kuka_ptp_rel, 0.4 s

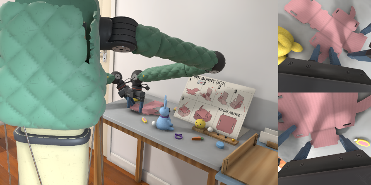R joints 61 63 -93 118 -110 71 99, 568 -314 28, -9 6 -99, -67 -75 1, 95. L joints 50 7 -75 79 -104 61 -47, 684 -300 17, -18 -59 -79, -96 28 0, 30. Torso joints 783. Camera -1146 -321 707, 95 -1 -32, 1 -100 6

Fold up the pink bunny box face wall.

R: PTP_REL {A1 0.63, A2 0.73, A3 1.74, A4 -3.10, A5 9.42, A6 0.19, A7 -6.51}
R: GRIP(84.9)
